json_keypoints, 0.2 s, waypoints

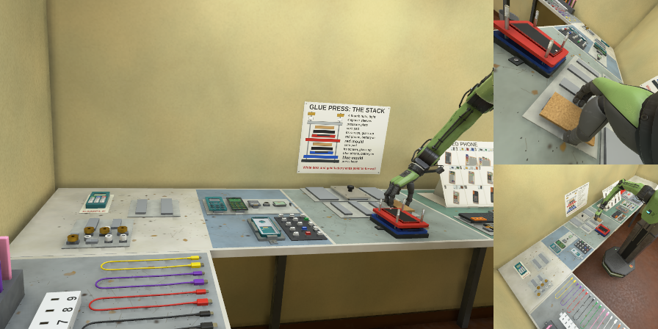R 197 -533 26, 1 -1 -100, 96 27 1, 63, tips 15 8 124, 24 86 126, 7 85 126, -10 40 66. Base. Camera 775 914 478, 3 -97 -23, -100 -5 7
{"arm": {"points": [196.0, -532.3, 145.8, 157.3, -544.1, 25.5, 236.7, -521.7, 26.1], "thumb": [14.6, 8.0, 124.4], "index": [23.9, 85.7, 125.6], "middle": [6.5, 85.3, 125.6], "ring": [-10.2, 39.9, 65.5]}, "base": [0.0, 0.0, 0.000]}

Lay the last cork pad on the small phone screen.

{"arm": {"points": [195.6, -531.9, 145.9, 161.2, -542.7, 25.6, 232.4, -522.6, 26.2], "thumb": [14.6, 13.0, 124.4], "index": [23.9, 81.7, 125.6], "middle": [6.5, 80.3, 125.6], "ring": [-10.2, 39.9, 65.6]}}
